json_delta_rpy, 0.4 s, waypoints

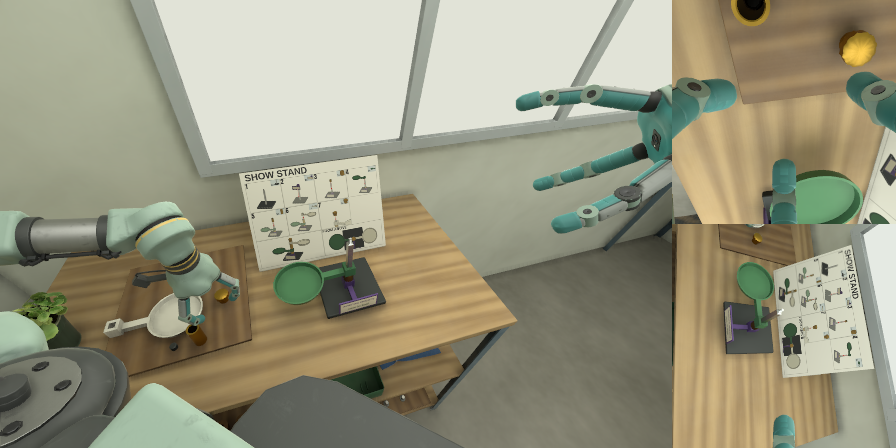R 464 -72 1353, -9 84 -54, 95 24 20, 142, tips 0 -82 147, 71 41 147, -71 41 147. L 283 429 991, 8 4 -100, 38 92 7, 75, tips 0 52 147, 36 -21 147, -37 -21 147. Base. Head 25 42. Camera 101 37 1519, 67 31 -67, 42 -91 0

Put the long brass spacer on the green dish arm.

{"right": {"position": {"x": 0.3, "y": -0.5, "z": -0.1}}, "left": {"position": {"x": -51.7, "y": 39.9, "z": -28.0}, "rotation": {"roll": -2.6, "pitch": 4.6, "yaw": -14.7}, "grip": 0.34, "thumb": {"thumb_x": 0.0, "thumb_y": -17.6, "thumb_z": 0.0}, "index": {"index_x": -10.0, "index_y": 5.5, "index_z": 0.0}, "middle": {"middle_x": 10.5, "middle_y": 6.0, "middle_z": 0.0}}, "base": {"forward": 0.0, "left": -0.1, "turn_left": 0.0}, "head": {"pan": 0.2, "tilt": -0.1}}
